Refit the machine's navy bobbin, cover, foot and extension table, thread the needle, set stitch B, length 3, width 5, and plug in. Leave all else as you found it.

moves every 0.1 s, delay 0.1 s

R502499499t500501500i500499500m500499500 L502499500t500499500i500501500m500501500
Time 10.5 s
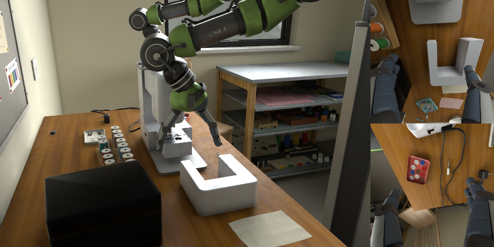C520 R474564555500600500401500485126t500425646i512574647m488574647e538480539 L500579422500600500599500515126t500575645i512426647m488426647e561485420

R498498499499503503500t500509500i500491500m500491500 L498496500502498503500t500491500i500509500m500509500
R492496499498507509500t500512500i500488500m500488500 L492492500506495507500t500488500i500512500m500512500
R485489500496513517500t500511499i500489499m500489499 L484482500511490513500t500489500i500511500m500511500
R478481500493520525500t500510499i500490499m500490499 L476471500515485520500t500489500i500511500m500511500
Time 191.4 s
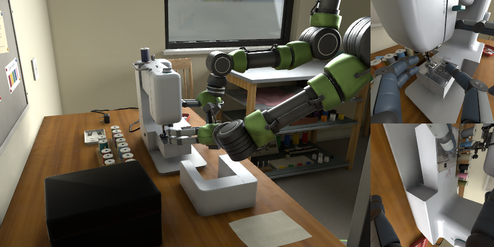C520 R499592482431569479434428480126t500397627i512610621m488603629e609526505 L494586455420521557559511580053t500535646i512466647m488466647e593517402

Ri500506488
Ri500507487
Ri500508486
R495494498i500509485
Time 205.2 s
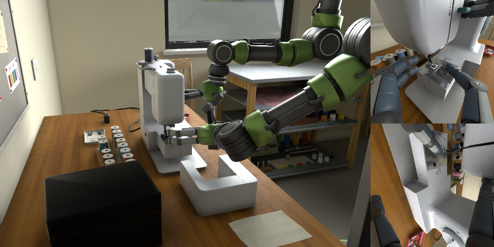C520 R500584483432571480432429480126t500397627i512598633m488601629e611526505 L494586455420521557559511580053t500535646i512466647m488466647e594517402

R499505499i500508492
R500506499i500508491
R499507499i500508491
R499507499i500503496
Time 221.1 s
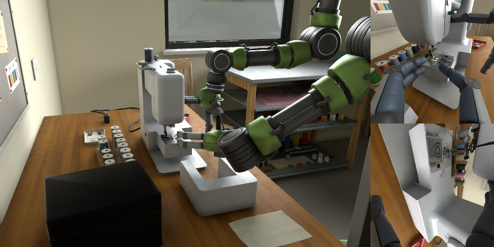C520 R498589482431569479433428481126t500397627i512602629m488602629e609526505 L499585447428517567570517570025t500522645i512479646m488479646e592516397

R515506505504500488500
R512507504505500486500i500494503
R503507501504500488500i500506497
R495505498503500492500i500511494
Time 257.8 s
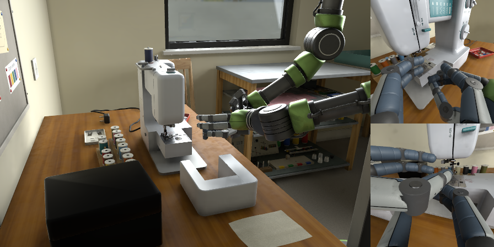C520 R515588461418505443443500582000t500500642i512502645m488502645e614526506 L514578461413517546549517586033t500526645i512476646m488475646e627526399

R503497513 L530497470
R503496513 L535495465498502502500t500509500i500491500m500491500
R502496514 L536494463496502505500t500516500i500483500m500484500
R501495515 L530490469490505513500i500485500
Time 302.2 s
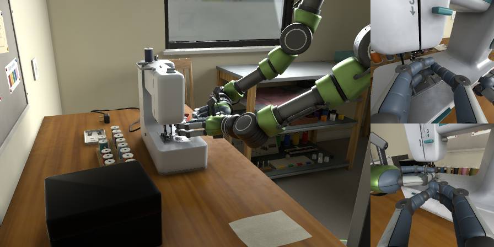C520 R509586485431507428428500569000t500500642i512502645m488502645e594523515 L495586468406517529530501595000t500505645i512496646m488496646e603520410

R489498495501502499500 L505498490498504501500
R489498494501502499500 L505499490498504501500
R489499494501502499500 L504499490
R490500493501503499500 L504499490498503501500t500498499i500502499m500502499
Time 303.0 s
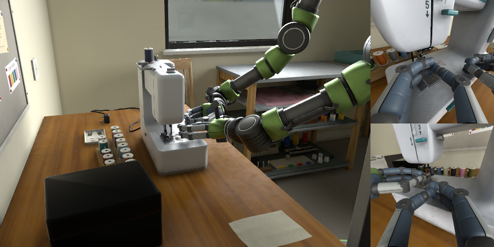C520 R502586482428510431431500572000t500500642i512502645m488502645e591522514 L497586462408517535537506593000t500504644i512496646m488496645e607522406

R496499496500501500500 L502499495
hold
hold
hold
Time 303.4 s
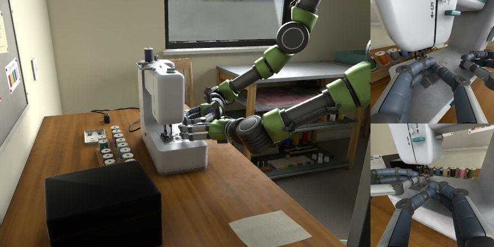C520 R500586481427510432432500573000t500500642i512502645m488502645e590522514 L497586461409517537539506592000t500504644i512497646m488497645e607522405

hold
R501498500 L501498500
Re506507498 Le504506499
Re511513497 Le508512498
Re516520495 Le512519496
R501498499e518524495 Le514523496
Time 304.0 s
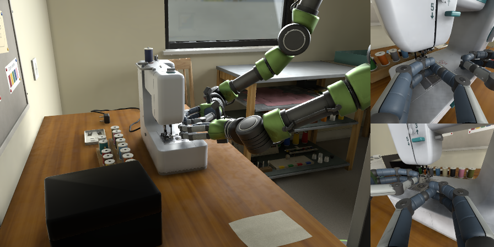C520 R500586481427510432432500573000t500500642i512502645m488502645e591524513 L497586461409517537539506592000t500504644i512497646m488497645e608523404

Re519527494 Le516526495
Re520530494 L501498499500500501500e516529495
Re519531495 Le516531495
Re518532495 Le515532496
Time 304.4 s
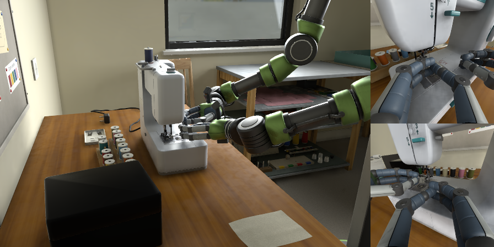C520 R500586481427510432432500573000t500500642i512502645m488502645e597531512 L497586461409517537539506592000t500504644i512497646m488497645e613531403

Re517532495 Le514531496
Re515531496 Le512530496
R501499500e513528497 Le511528497
Re510526497 Le508525498
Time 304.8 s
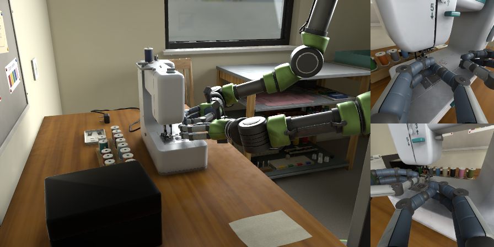C520 R500586481427511432432500573000t500500642i512502645m488502645e603541510 L497586461409517537539507592000t500504644i512497646m488497645e618541402

Re508522498 Le507522498
Re506518498 L501500500e505518499
R501500499 Le503513499
L501500500
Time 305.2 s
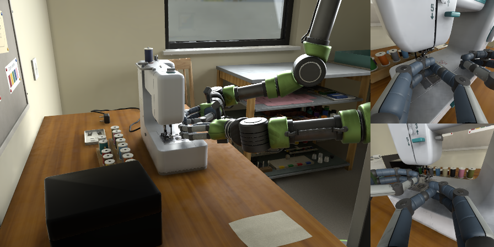C520 R500586481427510432432500573000t500500642i512502645m488502645e606549509 L497586461409517537539507592000t500504644i512497646m488497645e621548401

hold
hold
hold
R498500499 L501501498499501500500
R496501497 L501501496499501499500
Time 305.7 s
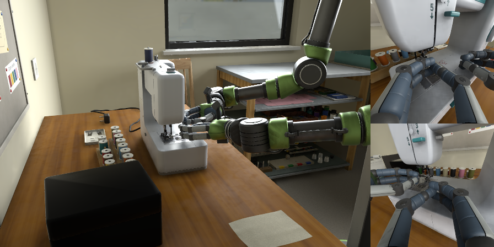C520 R500586480427510432432500573000t500500642i512502645m488502645e607551509 L497586461409517537539507592000t500504644i512497646m488497645e621550401

R493501495 L501501495499501499500
R492501493 L501500494499502499500
R491500491 L500500493499502499500
R490500490500499500500 L500500492499502499500
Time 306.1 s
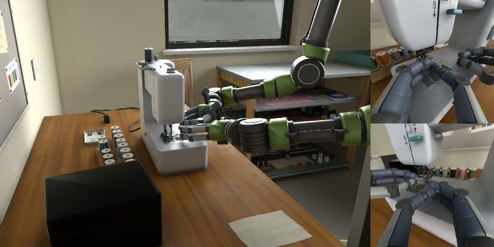C520 R497586479427510432432500573000t500500642i512502645m488502645e605550509 L497586459409518538540507591000t500504644i512497646m488497645e621550401

R489500490 L499500492498502500500
R488500490 L499500492
R489500490500499500500 L498500493
R489500489 L497500493499502500500
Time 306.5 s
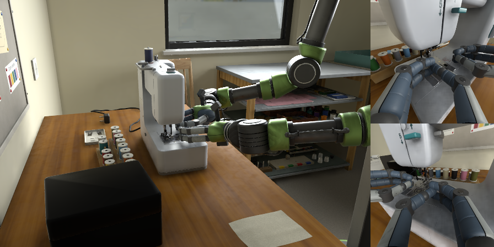C520 R494587476428510432431500573000t500500642i512502645m488502645e601550510 L497586457410519540542509590000t500504644i512497646m488497645e621550400

R489499490500498500500 L497500493
R490500491 L497500494499502501500
R491499492 L497500495
R493500493501499500500 L498500496
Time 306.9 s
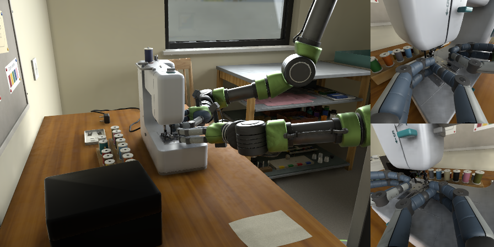C520 R490587473429510430430500571000t500500642i512502645m488502645e597549510 L496586455411519541544510589000t500504644i512497646m488497645e619550400

R496499495 L499500497
hold
L500499499
hold
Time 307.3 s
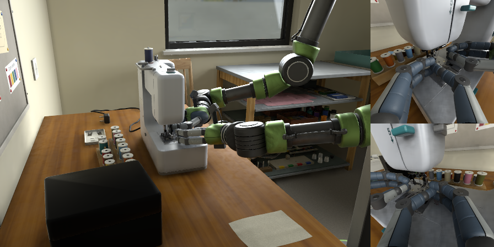C520 R488587472429511430430500571000t500500642i512502645m488502645e595548510 L495587454411519542544510589000t500504644i512497646m488497645e619550400

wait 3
L500499498499503500500
R500499499500500499500 L500499496499506499500
R500499499501500498500 L499499494499509499500
L499500493499511499500
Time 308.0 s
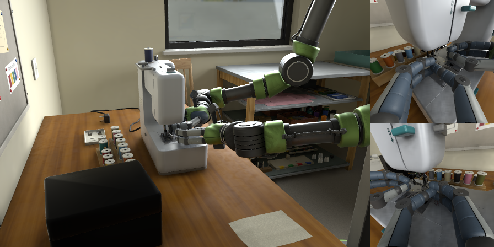C520 R488587472429511430430500571000t500500642i512502645m488502645e595548510 L495587454412519543546511588000t500504644i512497646m488497645e618550400

R501499499502500498500 L499500493500512499500
R501500499 L499500494500511499500
L499499495
hold
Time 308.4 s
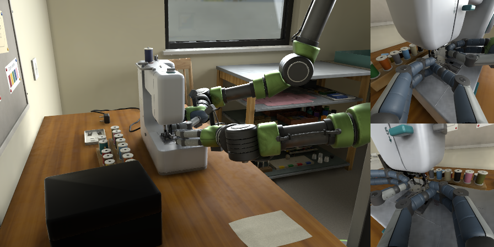C520 R488587471430513430430500571000t500500642i512502645m488502645e595549510 L494587452418521553556510582000t500504644i512497646m488497645e613549399

hold
hold
hold
hold
hold
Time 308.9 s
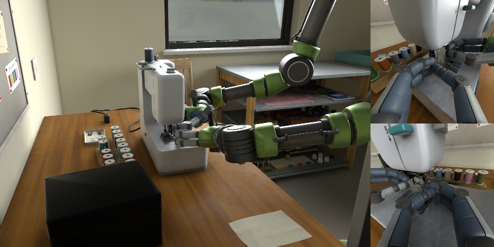C520 R488587471430514430430500571000t500500642i512502645m488502645e595549510 L494587452420521556559510580000t500504644i512497646m488497645e611548399

R501499498501500500500 L501499499500501500500
R502499497 L500499497
R502499495501500499500 L499499496500502500500
R501499494501500499500 L498499495
R500499494 L497499495500502501500
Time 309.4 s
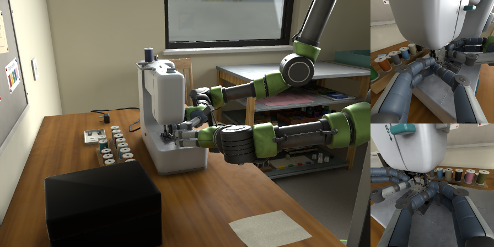C520 R488587470430515430429500571000t500500642i512502645m488502645e595549509 L494587451421521557560510579000t500504644i512497646m488497645e610548399

R500499494 L496499496
R499499495 L496499496500502500500
R499499496 L496499497
R499499497 L497499498
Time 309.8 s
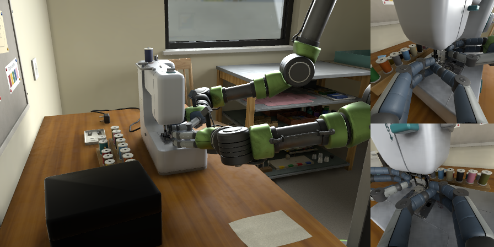C520 R488587469430516430430500571000t500500642i512502645m488502645e595549509 L492587450422521559561510578000t500504644i512497646m488497645e608548399

hold
Lt500498499i500502499m500502499
hold
hold
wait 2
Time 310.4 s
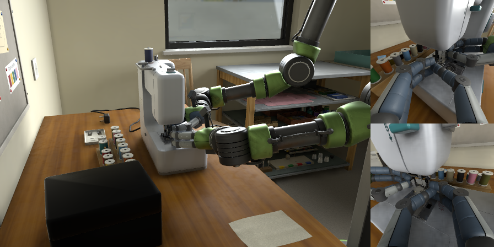C520 R488587468430516430430500571000t500500642i512502645m488502645e595549509 L492587450422521559562510578000t500505644i512497646m488497645e607547398

R500499500 L500500501
L500500502
R499499500
R498499500 L501499503
L501499503
hold
R500500500 L501499502t500496499i500503499m500503499
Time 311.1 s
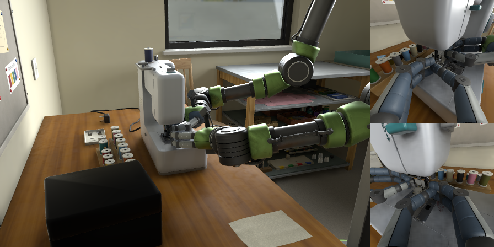C520 R487587468430516430429500571000t500500642i512502645m488502645e594548509 L492587450422521559562510578000t500505644i512496646m488496645e607547399

Li500504499
Lt500495498i500504498m500504498
Lt500498499i500502499m500502499
Lt500499500m500501500
Li500501500
L501500500
hold
Li500502499m500502499
hold
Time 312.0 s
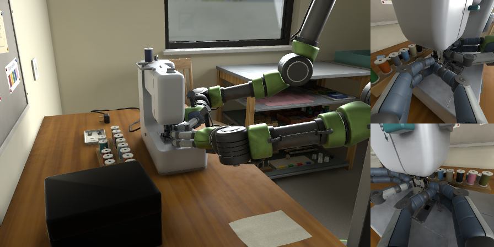C520 R486587468430516430430500571000t500500642i512502645m488502645e594548509 L492587451422521559562510578000t500505644i512496646m488496646e607547399

hold
R499499499
R498498499 L500499501500500501500
R497498498
R497499498
R496499498
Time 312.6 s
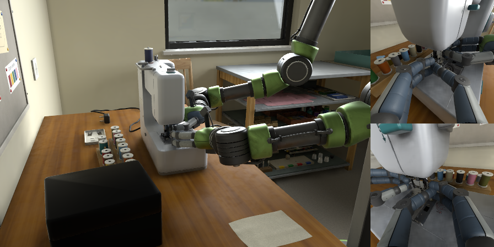C520 R486587468430516430429500571000t500500642i512502645m488502645e593548509 L492587451422521559562511578000t500505644i512496646m488496646e607547399

R497499498 L500499501
R498499499
hold
hold
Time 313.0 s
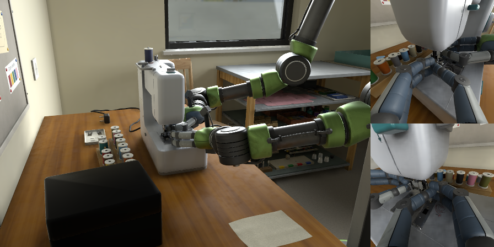C520 R485587467430516430429500571000t500500642i512502645m488502645e592548509 L492587451422520559562511578000t500505644i512496646m488496646e607547399

L501499500
Lt500498499i500502499
Lt500497499m500502499
Li500503499
hold
Lm500503499
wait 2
R500499499
R499499499 L500499500500500499500
R498499499 L500499501
R498499499
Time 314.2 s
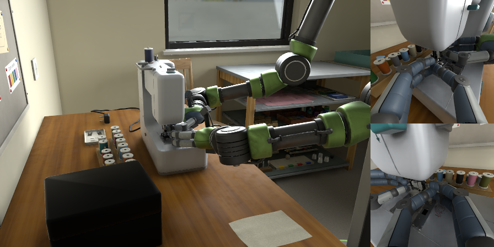C520 R484587467430516430429500571000t500500642i512502645m488502645e591548509 L492587451422521559562510578000t500505645i512496646m488496646e607547399

R498499499
hold
hold
hold
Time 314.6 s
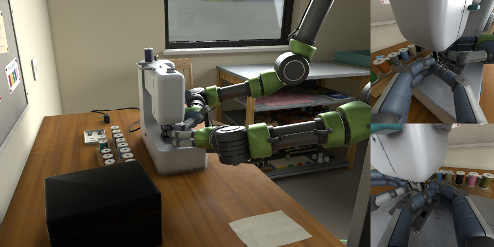C520 R483587467430516430429500571000t500500642i512502645m488502645e591547509 L492587451422521559562510578000t500505645i512496646m488496646e607547399

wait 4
R500499500500501500500 L501499501501500501500
R499499499
R498499499500502500500
R498499500
R498499501500502500500
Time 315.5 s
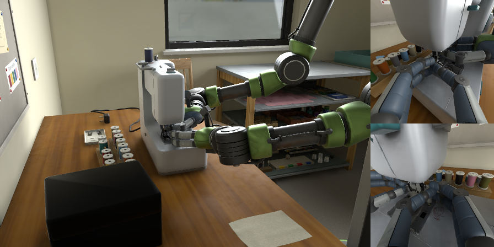C520 R483587467429516431430500571000t500500642i512502645m488502645e591547509 L492587451422520559562510578000t500505645i512496646m488496646e607547399

hold
R499499502
R500500501500501500500
R500499501 L500499500
hold
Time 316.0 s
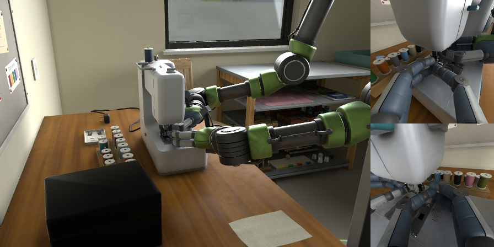C520 R482587467428516432431500573000t500500642i512502645m488502645e591547509 L492587451422520559562510578000t500504644i512496646m488496646e607547399

hold
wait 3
R501500501 L500499501499500500500
R502500501
R503500502
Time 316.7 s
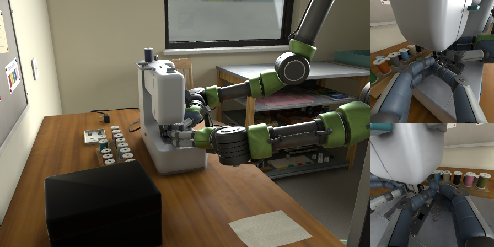C520 R482587468428516433432500573000t500500642i512502645m488502645e591547509 L492587451422521559562510578000t500504645i512496646m488496646e607547399

R504499502
R504499503
R504499503
R504499503
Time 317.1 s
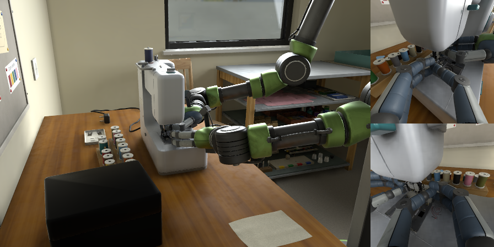C520 R483587468428516433432500573000t500500642i512502645m488502645e591548509 L492587451422521559562511578000t500504645i512496646m488496646e607547399

R505499503
R505499503
R505499502
R505499502
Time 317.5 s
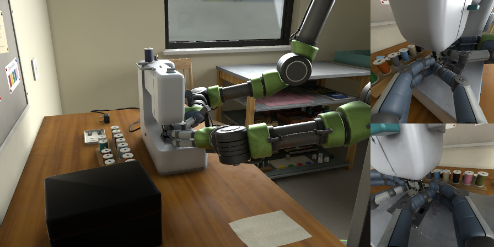C520 R484587469428516433432500573000t500500642i512502645m488502645e593548509 L492587451422521559562511578000t500504645i512496646m488496646e607547399

R505499501
R505499501
R504499501
hold
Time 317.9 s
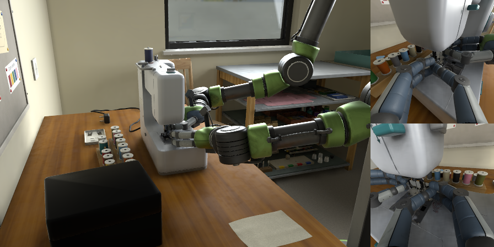C520 R485587470428516433432500573000t500500642i512502645m488502645e594548509 L492587451422521559562511578000t500504645i512496646m488496646e607547399

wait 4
R501499500
hold
hold
L501498500501499500500
R500499500 L501497500503498500500
L501496500504498500500
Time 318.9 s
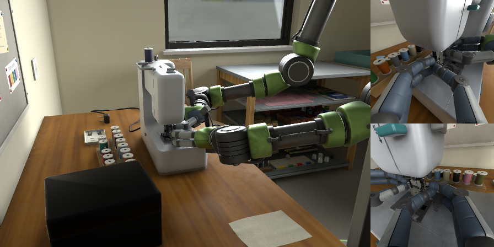C520 R485587470428516433432500573000t500500642i512502645m488502645e594548509 L492587451422521559561510578000t500504645i512496646m488496646e607547399

R500498500 L501496500505498501500
R500498500 L501495499505498501500
L501494499505497502500
L502492499505497502500
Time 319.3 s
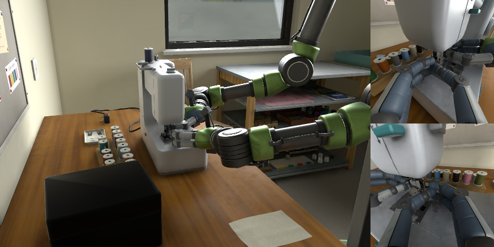C520 R485587470428516433432500573000t500500642i512502645m488502645e594548509 L492586451420518558560506580000t500505645i512496646m488496646e608548399

R502498499 L502491499504497503500
L501491499504497503500
R503498498 L501490499t500496499
hold
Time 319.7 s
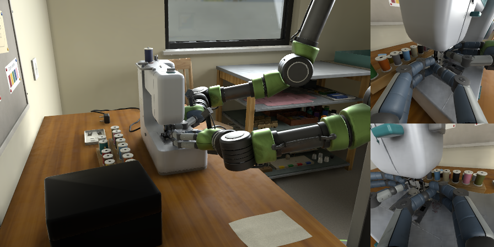C520 R485586470428516433432500573000t500500642i512502645m488502645e595549509 L492586451418515556557504582000t500505645i512496646m488496646e610548399

Lt500496498
Li500504499m500504499
hold
L501492498501500502500
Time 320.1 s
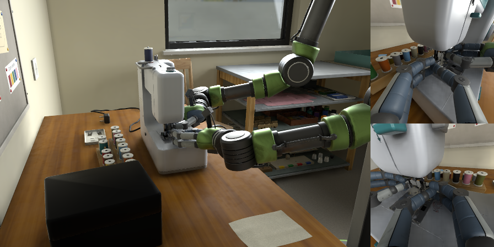C520 R485586470428516433432500573000t500500642i512502645m488502645e595549509 L492586451418514555556503583000t500504645i512497646m488497647e610548399

Lm500503498
hold
Lt500495498
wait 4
R503497499
hold
hold
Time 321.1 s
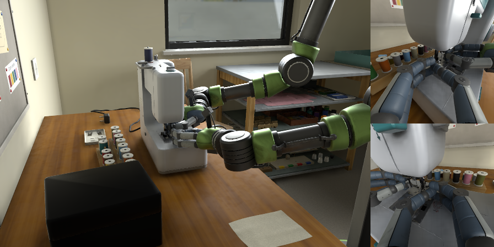C520 R485586470428516433432500573000t500500642i512502645m488502645e595549509 L492585451418514556556503583000t500505645i512497647m488497646e610548399

hold
hold
L502494499
L502494499499501501500
R502499499 L501495500498502501500
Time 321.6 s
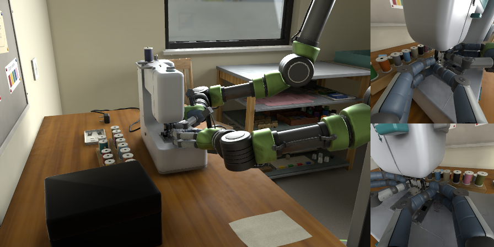C520 R485586470428516433432500573000t500500642i512502645m488502645e595549509 L492586451418514556556503583000t500505645i512497647m488497646e610548399

L501496500497502500500
L500496500496502500500
L500497500496503500500
L500497501496503500500
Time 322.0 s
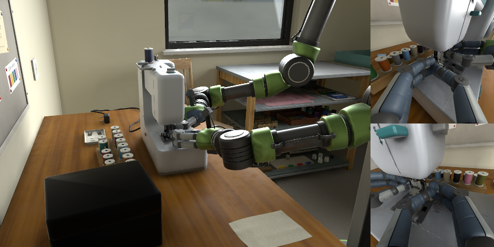C520 R485586469428516433432500573000t500500642i512502645m488502645e595549509 L492586451419517557558505581000t500504645i512497647m488497646e609548399

R502499500 L501498501496503500500
R502499499 L501499501496502500500
L502500501496502500500
hold
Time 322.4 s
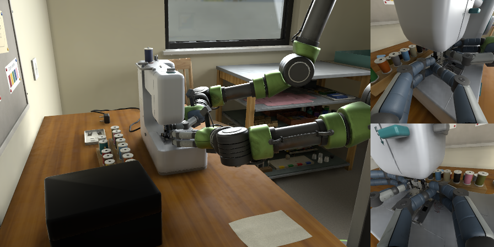C520 R486586469428516433432500573000t500500642i512502645m488502645e595549509 L492586451421520558561508579000t500504645i512497647m488497646e608547399

hold
hold
R501499500
hold
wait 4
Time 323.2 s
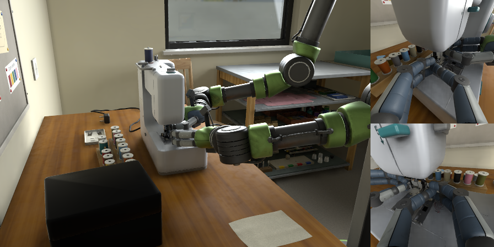C520 R486586469428516433432500573000t500500642i512502645m488502645e595549509 L492586451422521559561510578000t500504645i512497647m488497646e608547399

R500499501
hold
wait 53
R502499499 L502501501
hold
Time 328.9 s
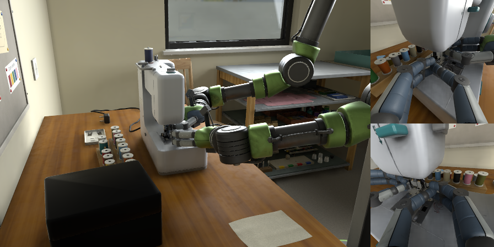C520 R485586469428516433432500573000t500500642i512502645m488502645e595549509 L492586451422521559561510578000t500504644i512497647m488497646e608547399

L502502501
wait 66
L503503501
L503504501
L504505501
hold
hold
